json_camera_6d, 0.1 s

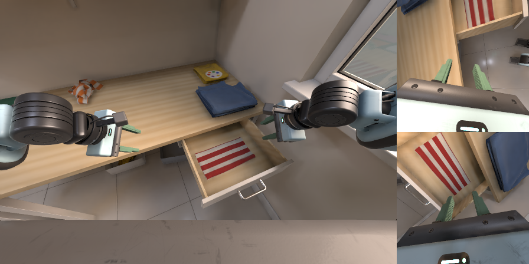R 238 -7 467, -15 23 96, -1 -97 23, 44. L -202 27 423, 30 23 92, 0 97 -24, 50. Base. Head 0 52. Camera 1305, 0 -62 -78
{"right": {"position": [0.238, -0.007, 0.467], "rotation": [-0.989, -0.023, -0.145, -0.011, -0.973, 0.231], "gripper": 0.044}, "left": {"position": [-0.202, 0.027, 0.423], "rotation": [0.953, -0.073, -0.295, 0.000, 0.970, -0.242], "gripper": 0.050}, "base": [0.000, 0.000, 0.000], "head": [0.000, 0.899]}

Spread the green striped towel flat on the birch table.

{"right": {"position": [0.238, -0.007, 0.467], "rotation": [-0.989, -0.022, -0.145, -0.012, -0.973, 0.231], "gripper": 0.044}, "left": {"position": [-0.202, 0.027, 0.423], "rotation": [0.953, -0.074, -0.295, 0.000, 0.970, -0.243], "gripper": 0.050}, "base": [0.002, 0.004, 0.002], "head": [-0.001, 0.899]}
